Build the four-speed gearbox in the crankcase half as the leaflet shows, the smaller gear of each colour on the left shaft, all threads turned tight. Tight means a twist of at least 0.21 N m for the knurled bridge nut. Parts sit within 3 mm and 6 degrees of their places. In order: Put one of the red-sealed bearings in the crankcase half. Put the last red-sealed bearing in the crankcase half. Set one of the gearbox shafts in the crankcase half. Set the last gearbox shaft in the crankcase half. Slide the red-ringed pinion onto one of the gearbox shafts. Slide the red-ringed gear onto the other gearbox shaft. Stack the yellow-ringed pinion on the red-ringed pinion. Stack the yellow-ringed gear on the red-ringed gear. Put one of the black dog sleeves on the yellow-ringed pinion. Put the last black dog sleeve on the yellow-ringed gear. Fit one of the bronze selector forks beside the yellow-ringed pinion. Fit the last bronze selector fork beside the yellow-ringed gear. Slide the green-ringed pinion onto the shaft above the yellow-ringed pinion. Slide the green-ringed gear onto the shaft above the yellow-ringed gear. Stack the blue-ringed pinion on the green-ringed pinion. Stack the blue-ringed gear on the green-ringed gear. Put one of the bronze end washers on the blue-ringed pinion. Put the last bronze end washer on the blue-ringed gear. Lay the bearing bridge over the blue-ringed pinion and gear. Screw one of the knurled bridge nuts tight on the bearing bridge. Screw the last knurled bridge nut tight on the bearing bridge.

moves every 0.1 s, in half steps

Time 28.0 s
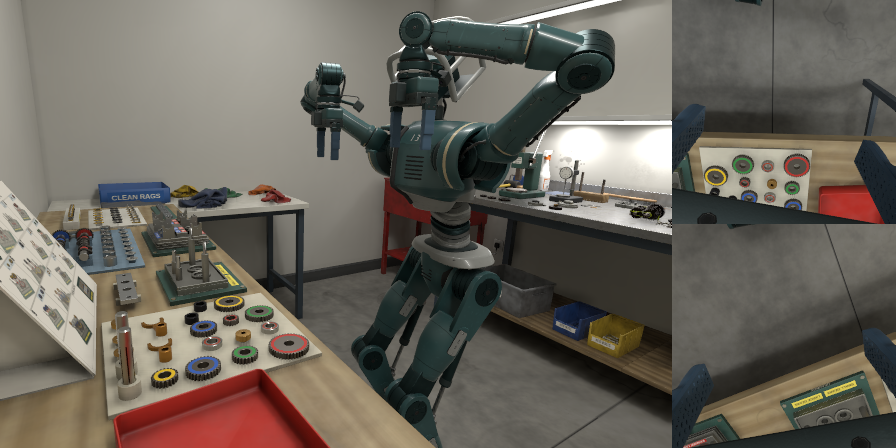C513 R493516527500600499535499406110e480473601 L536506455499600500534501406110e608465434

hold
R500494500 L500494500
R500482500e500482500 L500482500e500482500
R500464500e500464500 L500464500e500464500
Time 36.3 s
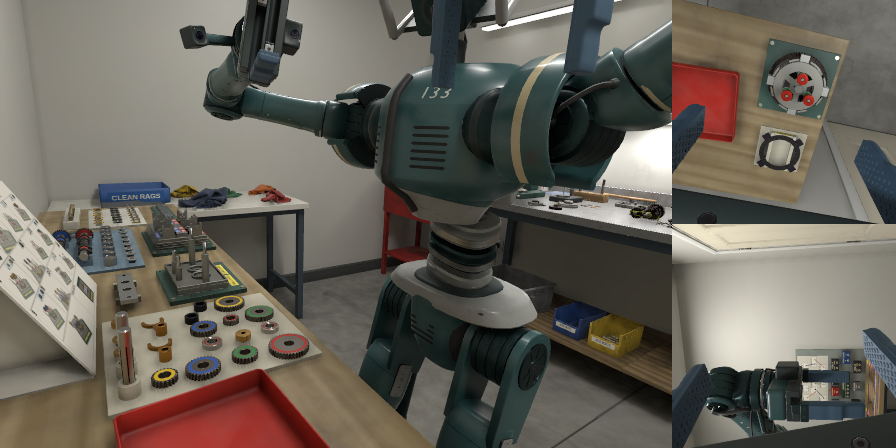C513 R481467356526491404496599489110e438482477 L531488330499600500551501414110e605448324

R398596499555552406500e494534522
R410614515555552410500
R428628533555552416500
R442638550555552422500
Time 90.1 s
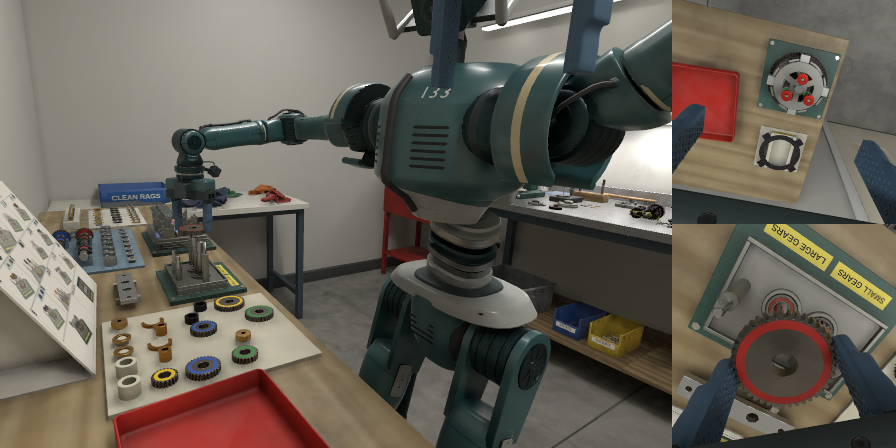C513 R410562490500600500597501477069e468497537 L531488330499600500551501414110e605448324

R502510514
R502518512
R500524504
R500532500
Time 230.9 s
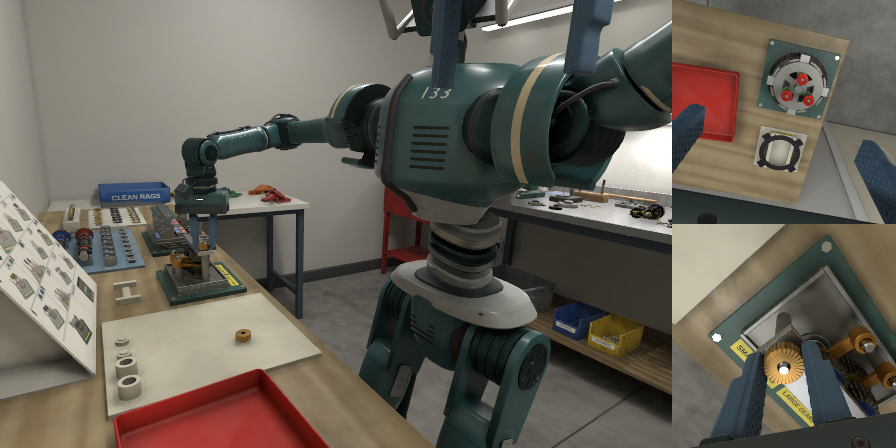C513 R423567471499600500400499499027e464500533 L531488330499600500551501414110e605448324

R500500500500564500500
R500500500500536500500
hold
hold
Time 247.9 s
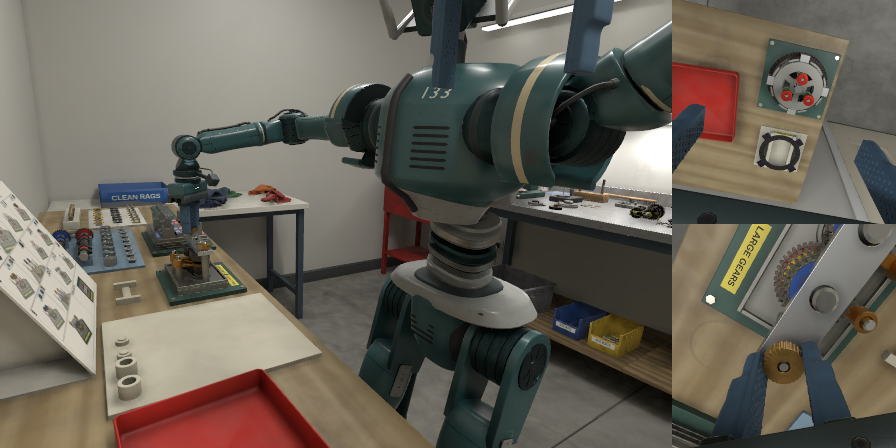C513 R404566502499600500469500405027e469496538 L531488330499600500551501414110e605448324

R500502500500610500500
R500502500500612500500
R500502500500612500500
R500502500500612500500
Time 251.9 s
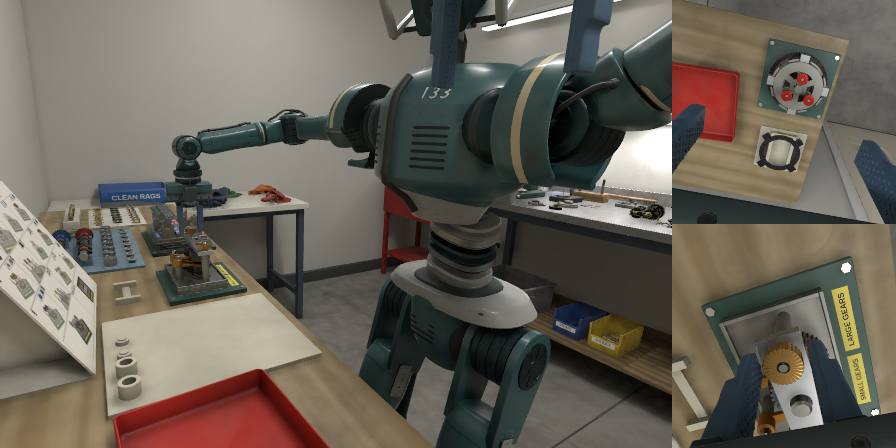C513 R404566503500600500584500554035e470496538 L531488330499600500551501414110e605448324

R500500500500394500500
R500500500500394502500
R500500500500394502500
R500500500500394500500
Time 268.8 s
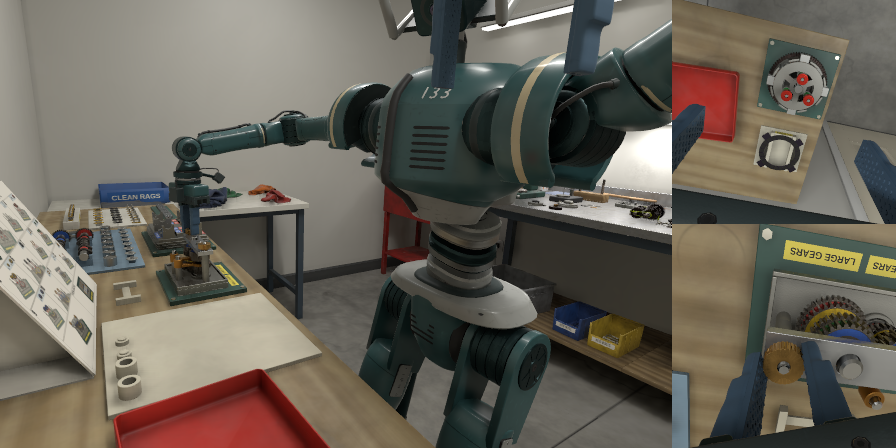C513 R404567502499600499575500434027e470497538 L531488330499600500551501414110e605448324

R502500502502606498500
R502500502502606498500
R502500502500608498500
R502500502500608500500
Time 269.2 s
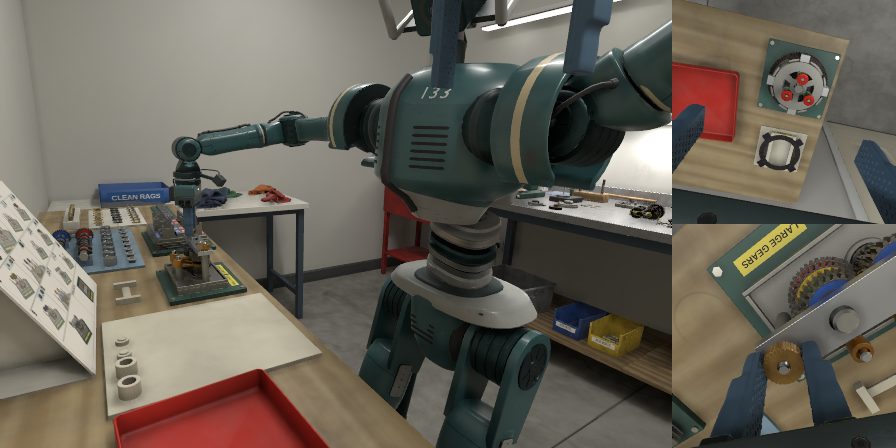C513 R404567503499600500506500400027e469498538 L531488330499600500551501414110e605448324

R502500502500606500500
R502500502500606498500
R502500502500606498500
R502500502500606500500
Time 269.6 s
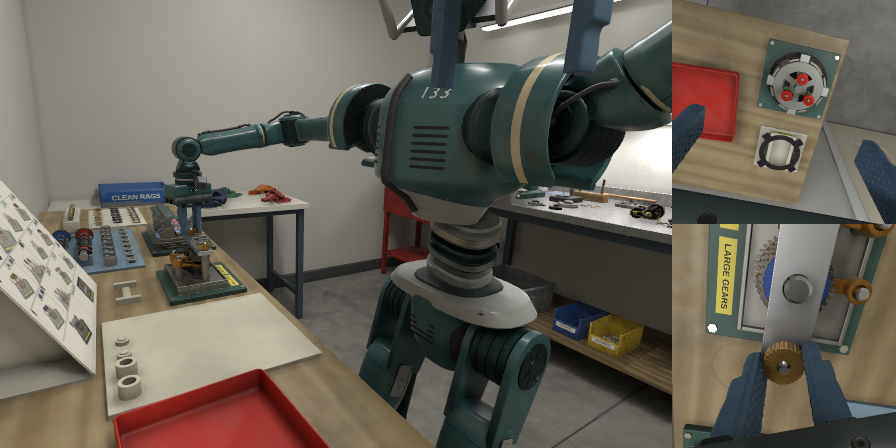C513 R404567503500600500434500424027e469498538 L531488330499600500551501414110e605448324

R502500500500606500500
R502500500500606500500
R502500500500606500500
R502500500500606500500
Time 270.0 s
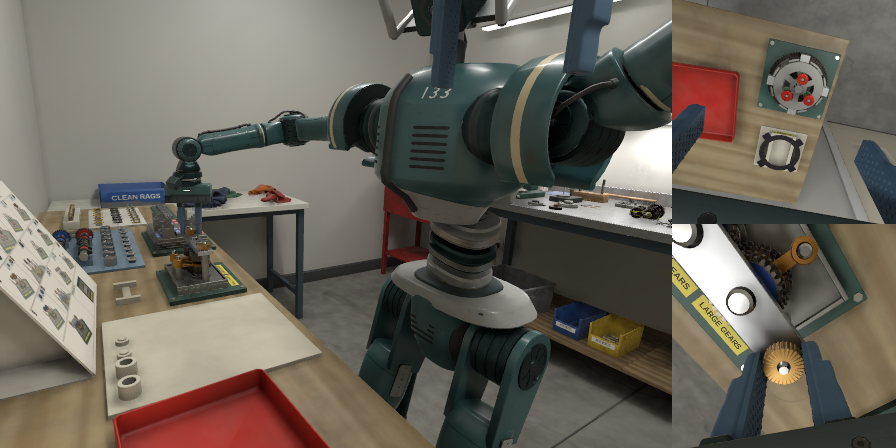C513 R404567503499600500400499492027e470497538 L531488330499600500551501414110e605448324

R500500500500606500500
R500500500500602500500
R500500500500586500500
R500500500500564500500
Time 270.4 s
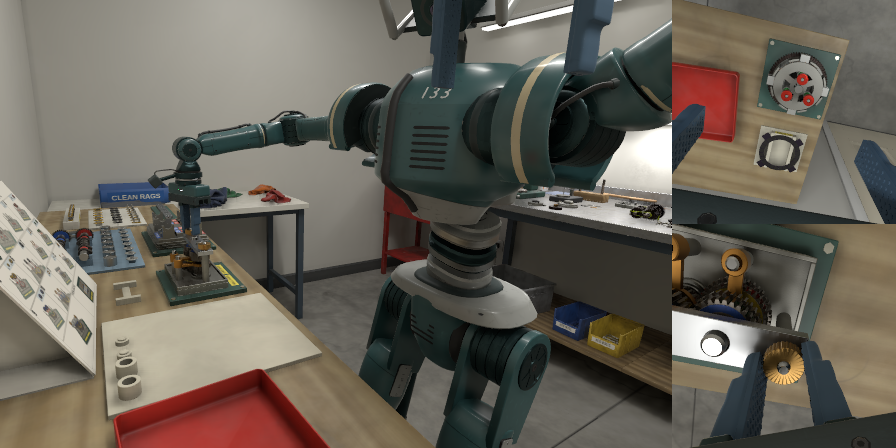C513 R404567503499600500420499560027e470497538 L531488330499600500551501414110e605448324

R500500500500536500500
hold
hold
hold
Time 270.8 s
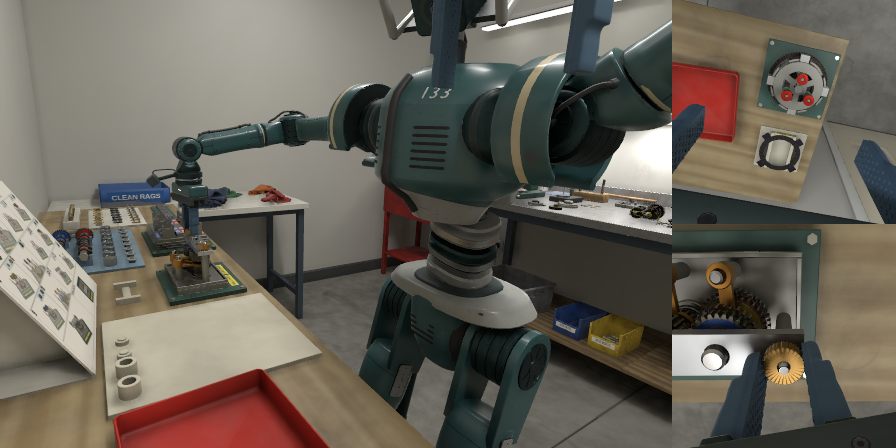C513 R404567503499600500430499572027e470497538 L531488330499600500551501414110e605448324

R500500500500500500510
R500500502500498500508
R500500502500478500500
R500500500500452500500
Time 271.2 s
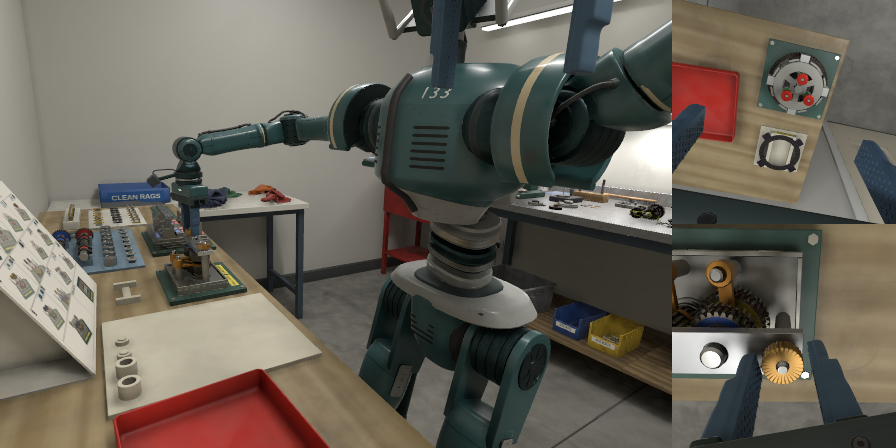C513 R404567503499600500426499567035e470497538 L531488330499600500551501414110e605448324

R500500500500424500500
R500500500500406500500
R500500500500396500500
R500500500500394500500
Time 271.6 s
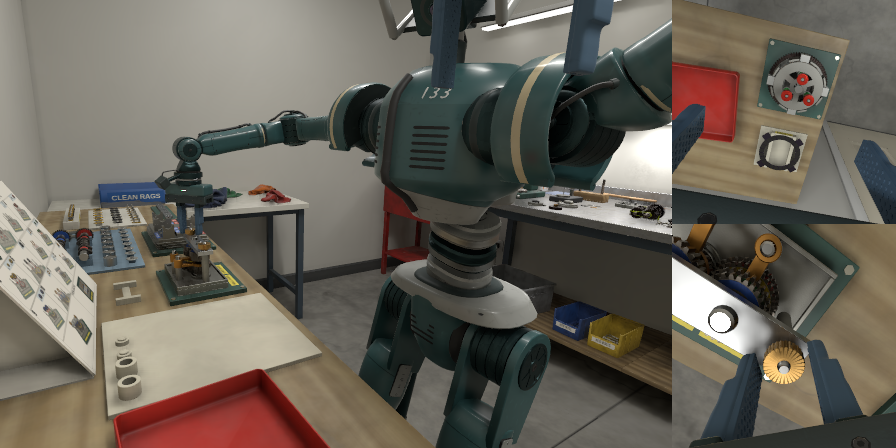C513 R404567503499600500400499509035e470497538 L531488330499600500551501414110e605448324

R500500500500394500500
R500500500500394500500
R500500500500394500500
R500500500500394500500
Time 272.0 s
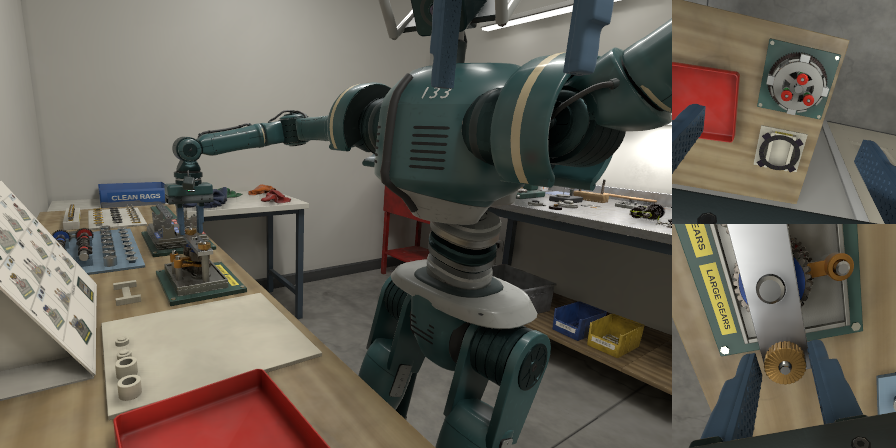C513 R404567503499600500423499437035e470497538 L531488330499600500551501414110e605448324

R500500500500394500500
R500500500500394500500
R500500500500394500500
R500500500500394500500
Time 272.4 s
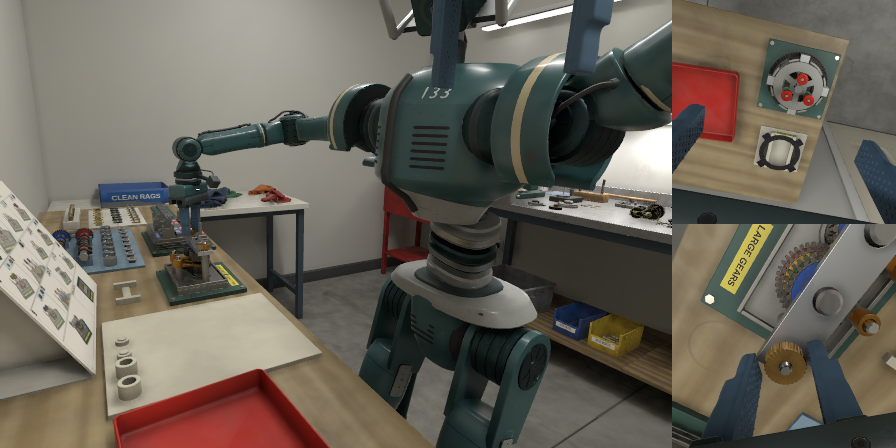C513 R404567503499600500489500401035e470497538 L531488330499600500551501414110e605448324

R500500500500392500500
R500500500500392500500
R500502500500394500500
R500502500500394500500
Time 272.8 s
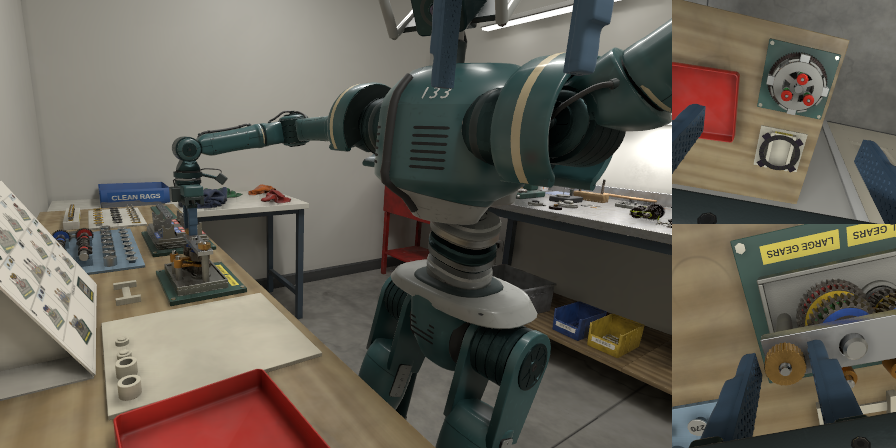C513 R404567503500600500563500422035e470498538 L531488330499600500551501414110e605448324

R500500500500394502500
R500500500500394502500
R500500500500394500500
R500500500500394500500
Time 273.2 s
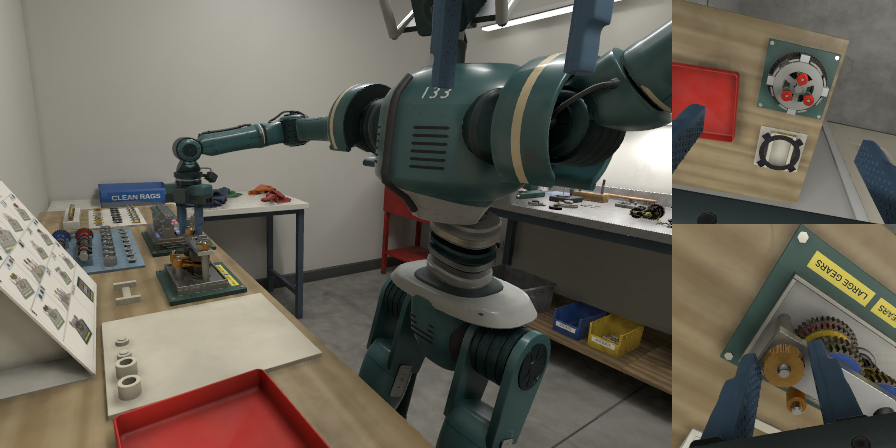C513 R404567503500600500599500489035e470498538 L531488330499600500551501414110e605448324

R500498500500394500500
R500500500500394500500
R500500500500394502500
R500500500500394502500
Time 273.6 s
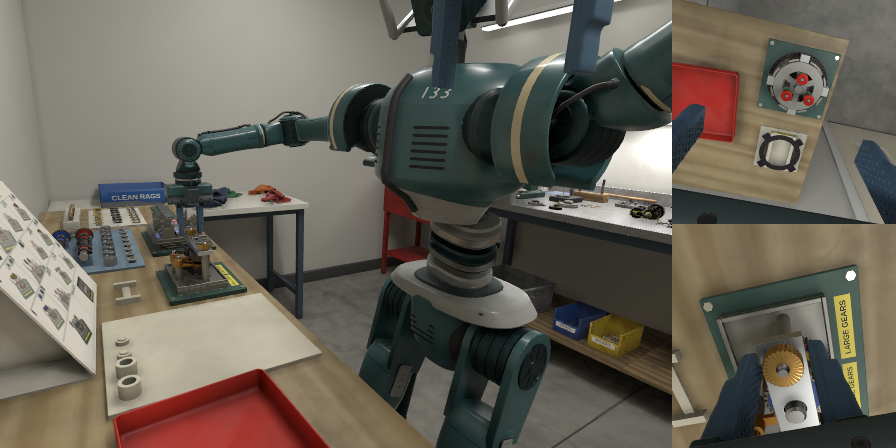C513 R404567503500600500579500562035e470498538 L531488330499600500551501414110e605448324

R500500500500394500500
R500500500500396500500
R500500500500412500500
R500500500500436500465
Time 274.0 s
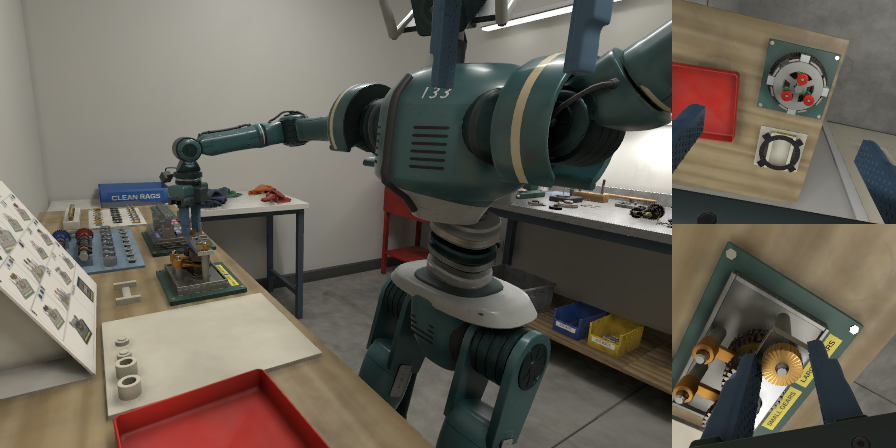C513 R405567503500600500518500598035e470498538 L531488330499600500551501414110e605448324

R500500500500466500500
R500498500500492500500
R500498502500522500500
R500498502500550500500
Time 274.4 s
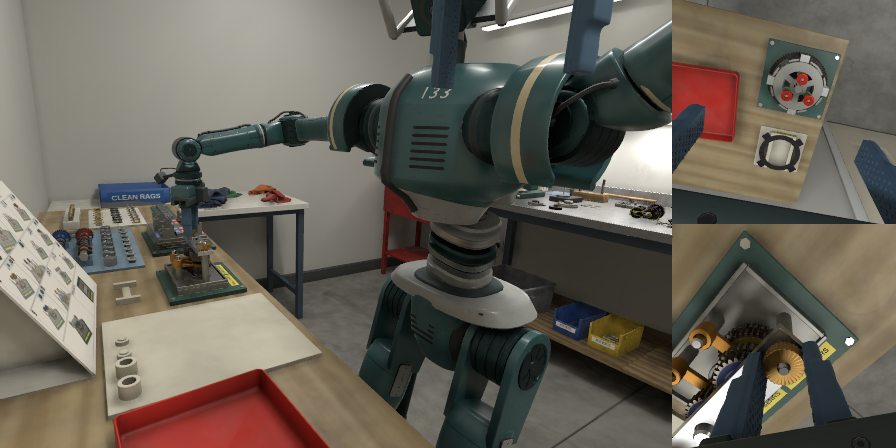C513 R404567503500600500509500600027e470498538 L531488330499600500551501414110e605448324

R500500502500578500500
R500500502500600500500
R500500502500610500500
R500500502500612500500
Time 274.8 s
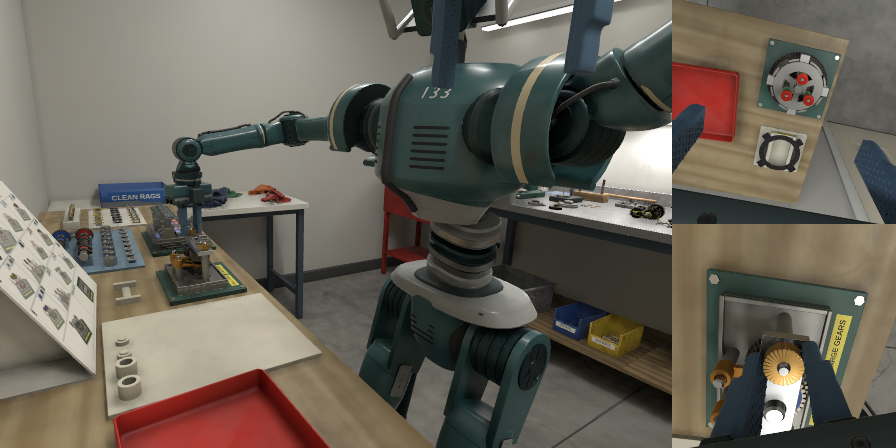C513 R404567502499600500568501574027e470498538 L531488330499600500551501414110e605448324

R500500502500612500500
R500500502500614498500
R500500502500614498500
R500500504500612500500
